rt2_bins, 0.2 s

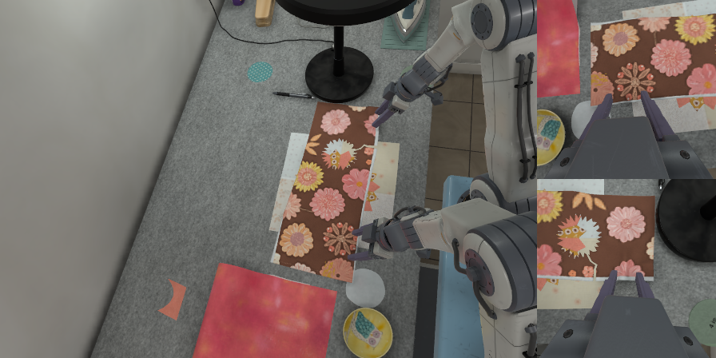R 532 -478 46, 40 0 -92, -8 -100 -4, 34. L 544 -98 52, 48 -2 -88, -3 -100 0, 52. Camera 544 154 984, 25 -38 -89, -96 -23 -17

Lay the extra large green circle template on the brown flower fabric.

0 119 112 134 142 128 103 177 128 134 145 128 128 128 99
